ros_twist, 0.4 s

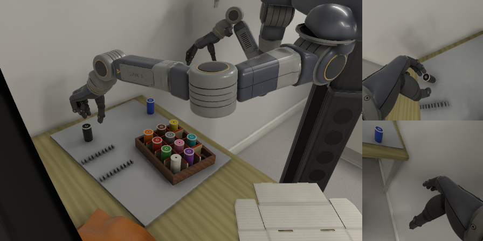R 325 -316 112, 0 0 -100, 100 0 0, 96, tips 15 -12 123, 21 106 124, 4 106 125, -13 107 122, -28 104 102. L 667 136 110, 0 0 -100, -88 47 0, 40, tips 15 -19 124, 23 -74 125, 7 -74 125, -10 -40 66, -21 -39 59. Base. Camera 384 872 627, 1 -82 -57, -100 -5 5

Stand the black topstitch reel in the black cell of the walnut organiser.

right_twist: {linear: {x: 0.001, y: -0.001, z: 0.000}, angular: {x: 0.00, y: 0.00, z: 0.00}}
right_gripper: {position: 0.096}
right_thumb: {thumb_x: 0.000, thumb_y: 0.000, thumb_z: 0.000}
right_index: {index_x: 0.000, index_y: 0.000, index_z: 0.000}
right_middle: {middle_x: 0.000, middle_y: 0.000, middle_z: 0.000}
right_ring: {ring_x: 0.000, ring_y: 0.000, ring_z: 0.000}
right_little: {little_x: 0.000, little_y: 0.000, little_z: 0.000}
left_twist: {linear: {x: 0.063, y: -0.015, z: -0.045}, angular: {x: 0.00, y: 0.01, z: -0.24}}
left_gripper: {position: 0.041}
left_thumb: {thumb_x: 0.000, thumb_y: 0.000, thumb_z: 0.000}
left_index: {index_x: 0.000, index_y: 0.000, index_z: 0.000}
left_middle: {middle_x: 0.000, middle_y: 0.000, middle_z: 0.000}
left_ring: {ring_x: 0.000, ring_y: 0.000, ring_z: 0.000}
left_little: {little_x: 0.000, little_y: 0.000, little_z: 0.000}
cmd_vel: {linear: {x: 0.000, y: 0.000}, angular: {z: 0.000}}
